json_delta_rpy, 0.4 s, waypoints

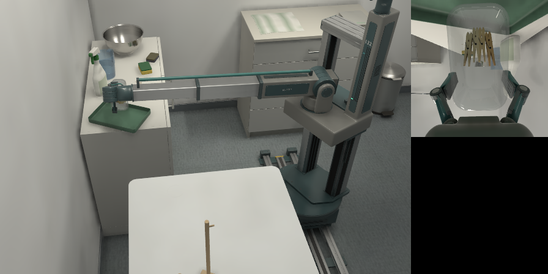R 853 -607 138, -48 -75 -46, 84 -54 0, 89. Base. Camera 1549 1221 1388, -43 -64 -64, -83 56 0

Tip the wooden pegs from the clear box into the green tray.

{"arm": {"position": {"x": 8.9, "y": 12.8, "z": -0.4}, "rotation": {"roll": -6.9, "pitch": 4.4, "yaw": -0.2}, "grip": 0.87}, "base": {"forward": 0.1, "left": 0.1, "turn_left": 0.0}}
